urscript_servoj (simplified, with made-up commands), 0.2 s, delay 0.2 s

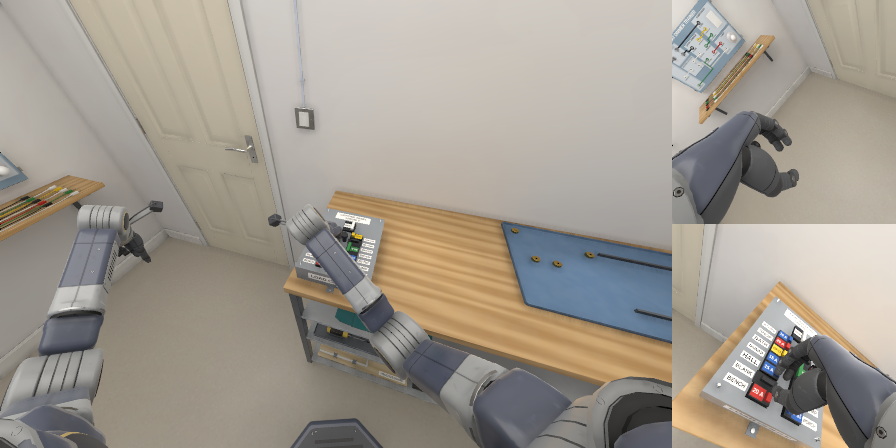R joints -23 46 -18 71 -18 -94 53, 580 15 138, 0 0 -100, 94 -35 0, 14, tips 15 33 124, 24 62 125, 6 62 125, -10 40 66, -22 39 60. L joints 53 58 -45 60 15 -76 39, 579 561 138, 0 0 -100, -59 -80 0, 35, tips 15 -22 124, 24 -71 125, 6 -71 125, -10 -40 66, -22 -39 60. Torso joints 655. Base. Head -3 43. Camera 117 -2 672, 73 -4 -68, -5 -100 0
right: servoj([-0.3960, 0.7983, -0.3075, 1.2401, -0.3225, -1.6407, 0.9255])
right: rq_move(217)
right: set_thumb([0.015, 0.033, 0.124])
right: set_index([0.024, 0.062, 0.125])
right: set_middle([0.006, 0.062, 0.125])
right: set_ring([-0.010, 0.040, 0.066])
right: set_little([-0.022, 0.039, 0.060])
left: servoj([0.9322, 1.0204, -0.7890, 1.0396, 0.2664, -1.3200, 0.6858])
left: rq_move(163)
left: set_thumb([0.015, -0.022, 0.124])
left: set_index([0.024, -0.071, 0.125])
left: set_middle([0.006, -0.071, 0.125])
left: set_ring([-0.010, -0.040, 0.066])
left: set_little([-0.022, -0.039, 0.060])
set_torso([0.655])
set_base([0.000, 0.000, 0.0000])
set_head([-0.0513, 0.7490])

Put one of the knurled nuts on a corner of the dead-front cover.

right: servoj([-0.3873, 0.7935, -0.3042, 1.2463, -0.3185, -1.6363, 0.9182])
right: set_index([0.023, 0.061, 0.125])
left: servoj([0.9278, 1.0193, -0.7929, 1.0494, 0.2602, -1.3285, 0.6944])
left: rq_move(164)
left: set_index([0.024, -0.072, 0.125])
left: set_middle([0.006, -0.072, 0.125])
left: set_little([-0.021, -0.039, 0.060])
set_base([0.007, -0.029, -0.0888])
